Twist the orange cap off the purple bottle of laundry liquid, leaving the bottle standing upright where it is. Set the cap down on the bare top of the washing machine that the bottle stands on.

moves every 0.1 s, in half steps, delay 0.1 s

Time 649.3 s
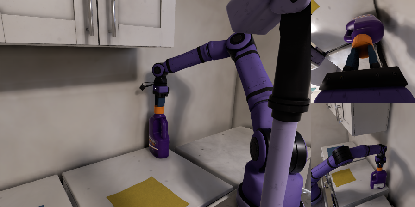C514 R508575540500600500461500592026e593494487

R500538498
R500544498500490500500
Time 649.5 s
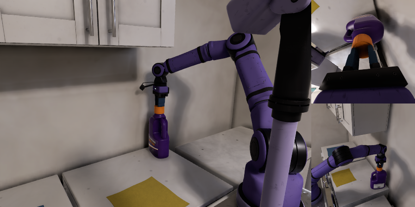C514 R508575540500600500461500592026e593494487

R500544498500474500500
R500544498500464502500
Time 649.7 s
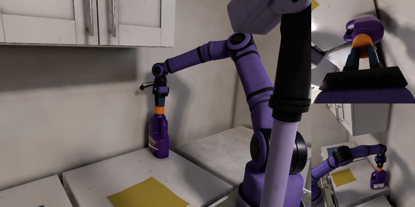C514 R507575540501600500454500589026e593495488

R500544498500460502500
R502544498500440500500
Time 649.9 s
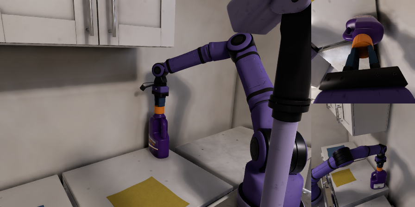C514 R507575540501600500439500579026e594496489

R503544497502412500500
R503544497500422500500
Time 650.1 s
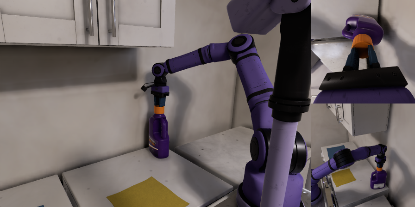C514 R507575540500600501420500560026e596499491

R503546497500462500500
hold
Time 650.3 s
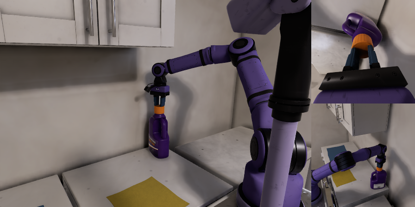C514 R507575540500600501412500547026e597501492

hold
R503544495500452500500
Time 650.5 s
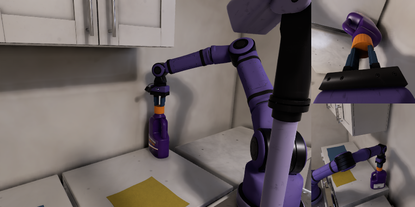C514 R507575540500600500412500547026e597501492

R505540495500414500500
R505518495500438500500
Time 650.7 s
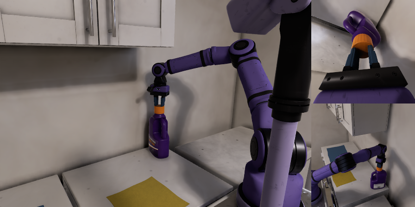C514 R507575540500600500401500517026e599504494

R505496495500478500540
R503492495500494500540
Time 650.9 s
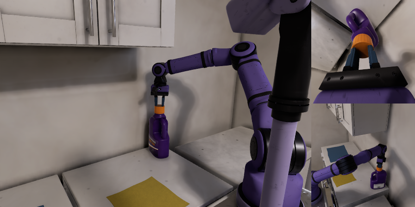C514 R507574540500600500400500508045e600504495

R503494497500498500540
R500494498500500500524
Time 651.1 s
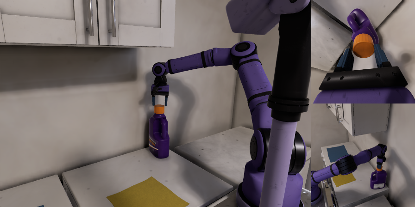C514 R508574540500600500400500507070e600504495

hold
hold
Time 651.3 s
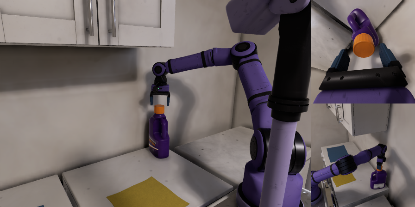C514 R508574540500600500400500507080e600504495

R501498496502506500500
R501498496500546502500
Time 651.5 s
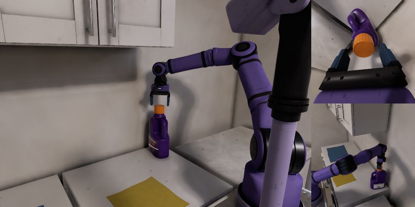C514 R508574540500600500400500509080e600504494

R500496498500588502500
R498494498500606500500
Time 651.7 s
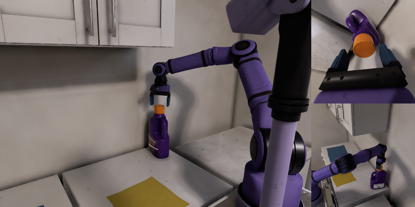C514 R508574540500600500409500540080e599500492

R498500498500602500500
R500520498500576502500
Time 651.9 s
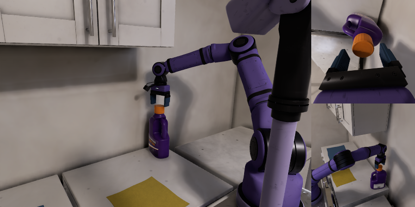C514 R508574540500600500431500573080e596497489

R500540498500550502500
R500538498500538500500
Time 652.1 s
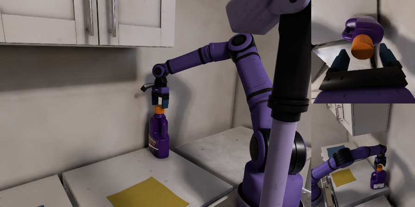C514 R508579540500600500448500585080e594497489

R501526496500532500500
R501512496500520500500
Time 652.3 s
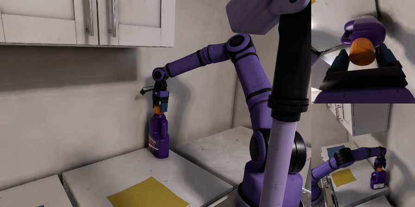C514 R508582540500600500459500591080e593497489

hold
hold
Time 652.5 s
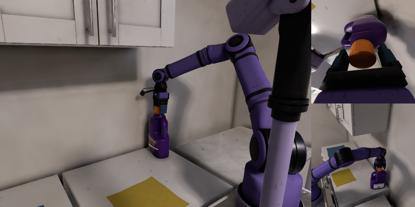C514 R508583540500600500462500593080e593497489

R498496498500498500460
R498498498500498500460
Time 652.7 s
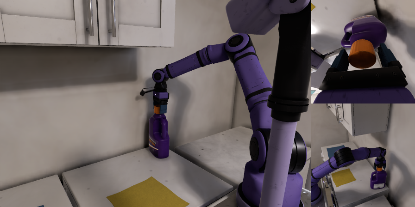C514 R508583540500600500462500592072e593497489

R500498498500500500460
R500498498500500500460
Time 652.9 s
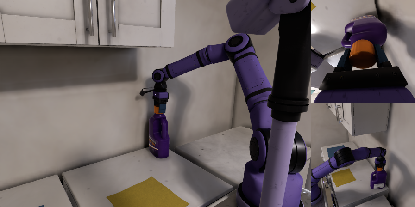C514 R508583540500600500462500592056e593497489

R500500498500500500490
R500514498500500500490
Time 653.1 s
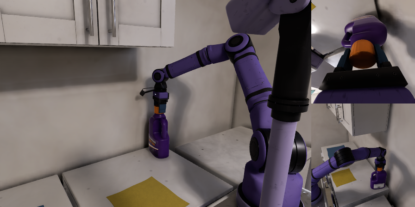C514 R508583540500600500462500592056e593497489

R500526498500498500490
R500530498500484500500
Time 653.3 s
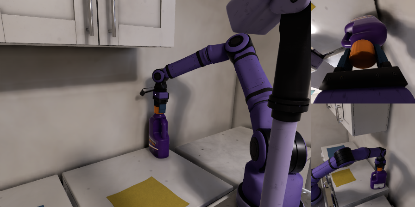C514 R508583540500600500461500592056e592497490

R500530498500464500500
R500530498500436500500
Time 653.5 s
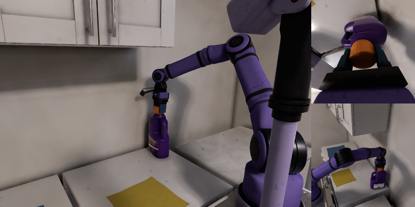C514 R508583540500600500450500587056e593498491

R500528498502412500500
R502528498502402498500
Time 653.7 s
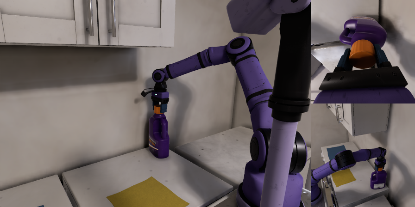C514 R507583540500600500425500566056e596501493

R503528497502396498500
R503526497502398498500
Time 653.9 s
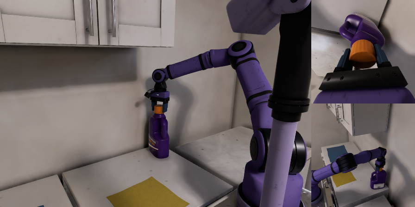C514 R507582540500600499405500532056e598505496

R503526495502400500500
R505526495502400500500
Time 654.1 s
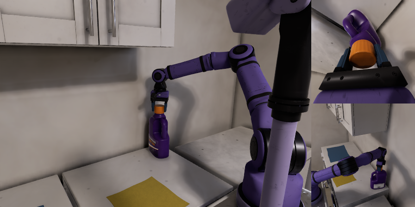C514 R507582540500600499400500496056e600509498

R505524495502398498500
R505524495502396498500
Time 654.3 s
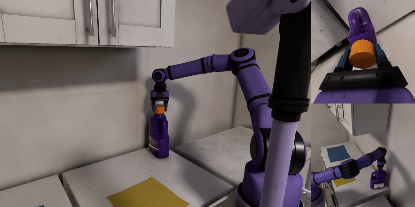C514 R507582540500600499409500459056e602513500

R505524495504396501500
R507524497504400501500
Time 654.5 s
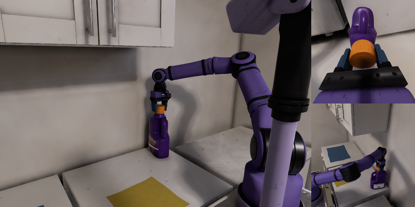C514 R507582540500600499431499427056e604516502

R507522497504398499500
R505522497504398499500
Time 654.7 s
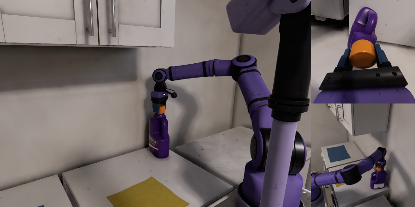C514 R507582540499600499463499407056e605520503

R505522497504398499500
R507520497504398499500e515544518
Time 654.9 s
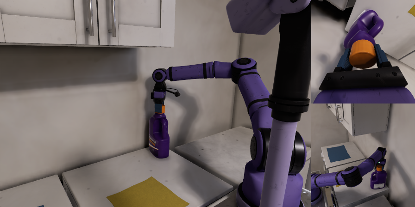C514 R507582540500600499511499401056e606523505

R506520499504398499500
R506520499504400501500
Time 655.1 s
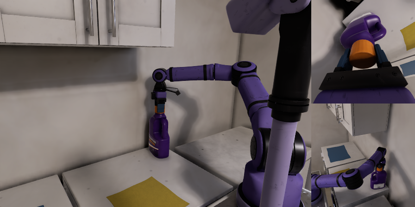C514 R507582540500600499548499412056e607527506

R504520499504398499500
R504520501504398499500e503508503
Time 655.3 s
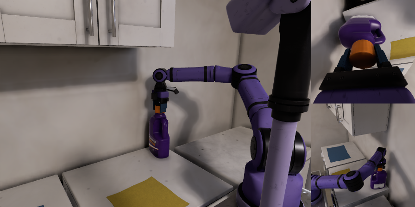C514 R507582540500600499571499429056e607530507

R504518501504404501500e504506501
R504510501504426501500
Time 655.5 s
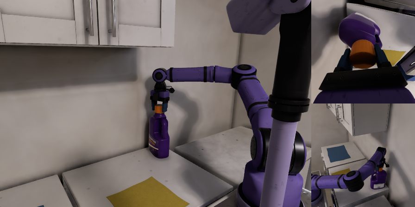C514 R507582540500600499591499459056e607529507

R504500501502450500500
R502488500502476500500
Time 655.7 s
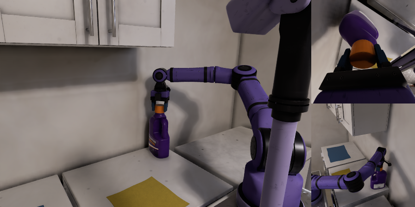C514 R507582540500600499598500478056e608530508

R502472500
R500460498
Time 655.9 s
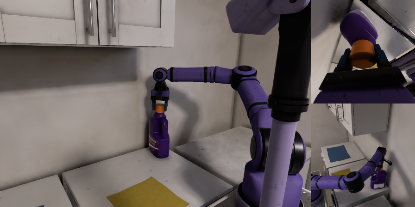C514 R508579540500600500598500481056e608529507

R500454498
R500456498
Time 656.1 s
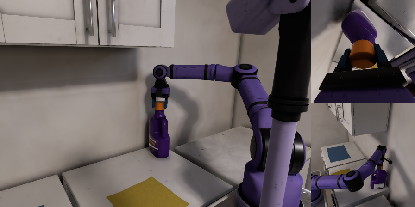C514 R508574540500600500598500481056e607527506

R500464498
R500478498
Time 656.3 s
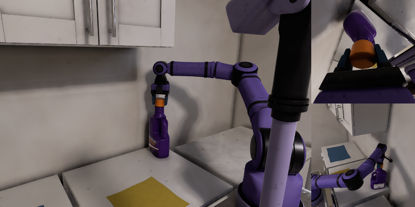C514 R508571540500600500598500481056e607525505

hold
hold
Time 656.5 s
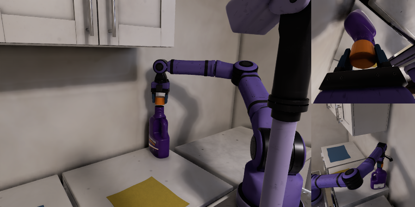C514 R508570540500600500598500481056e607525505

hold
hold
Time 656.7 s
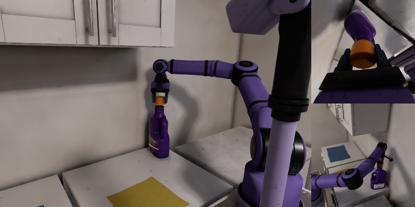C514 R508570540500600500598500481056e607525505

hold
R499496494
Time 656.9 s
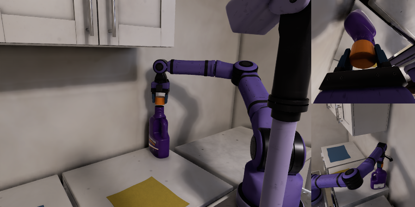C514 R508570540500600500598500481056e607525505

hold
hold
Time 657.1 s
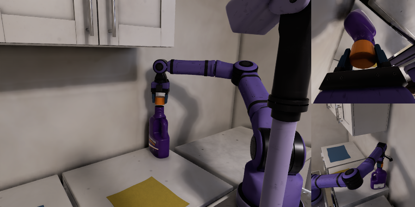C514 R508570540500600500598500481056e607524505

R501498496
hold
R502498492
R510498473500506500500
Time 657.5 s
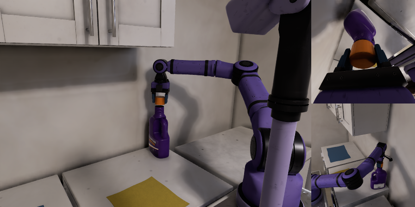C514 R508570540500600500598500481056e607524505

R519500449500514500500
R531508425500520500500e546484485
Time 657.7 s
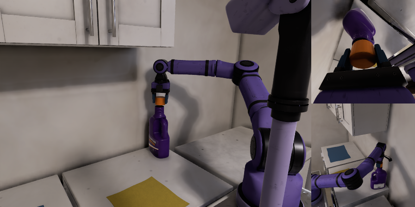C514 R510570534500600500597500476056e611522504

R536520410500524500500e553486483
R537534406500528500500
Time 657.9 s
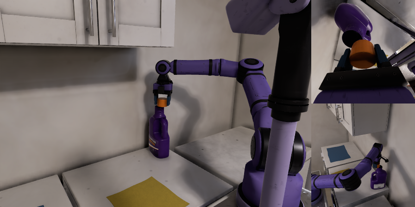C514 R513572527500600500595500469056e617521502

R534546407498530500500
R533558413498530500500
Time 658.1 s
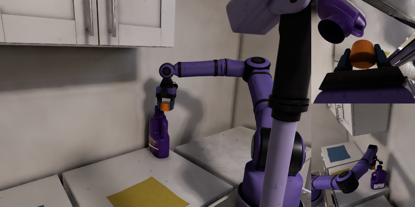C514 R517576517500600501591500459056e622518499

R531570423498530500500e530504494
R527582432498528502500
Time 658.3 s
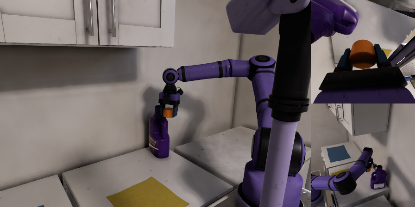C514 R521584508500600501586500449056e625518498

R523588443498526502500
R516592452500526500500
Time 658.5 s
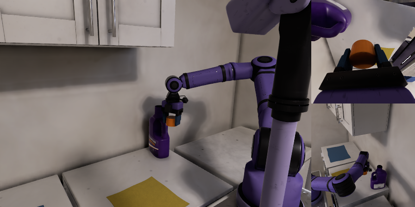C514 R524593502500600500580500440056e626520499

R515596460500526500500e492530517
R511600468500524500500e489544524
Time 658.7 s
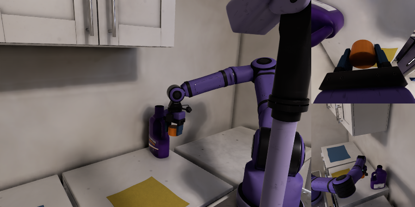C514 R525604497500600500573500432056e625523500

R509602475500522500500e484550527
R506602481500518500500e469530520
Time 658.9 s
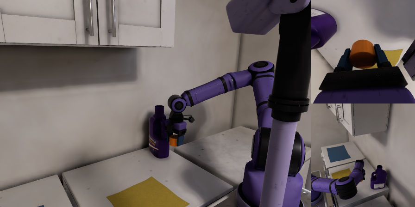C514 R527618494500600500565500424056e624529503

R505604485500514500500e457518517
R504588493500508500500e466526517
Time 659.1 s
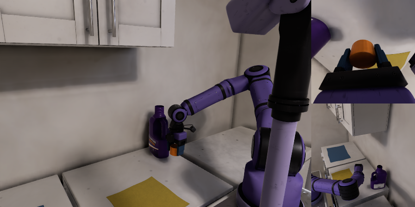C514 R527630492500600500561500421056e619531505

R501566496
R501546496e477514509
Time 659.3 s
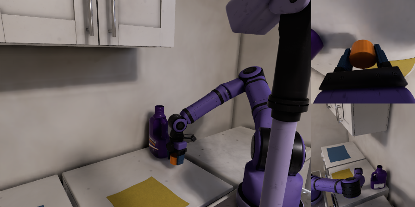C514 R528637492500600500560500420056e617535508

R500530498e471488502
R500522498e477492501
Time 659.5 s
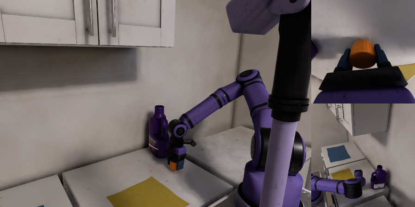C514 R528642492500600500560500420056e613534508

R500518498
hold
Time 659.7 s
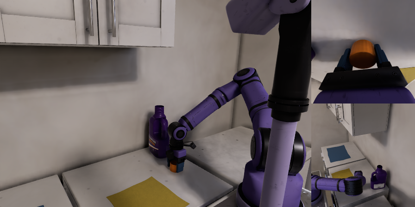C514 R528644492500600500560500420056e612534508

R500506498
hold
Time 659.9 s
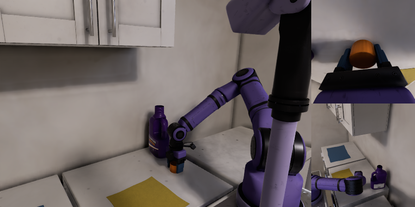C514 R528644492501600500560499420056e612534508

hold
R500502498
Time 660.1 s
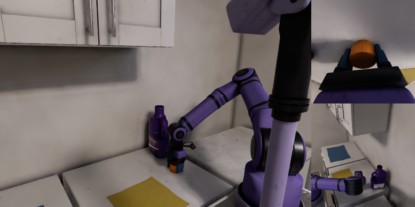C514 R528644492501600500560499420056e612534508

R500500498502500502538
R500498498
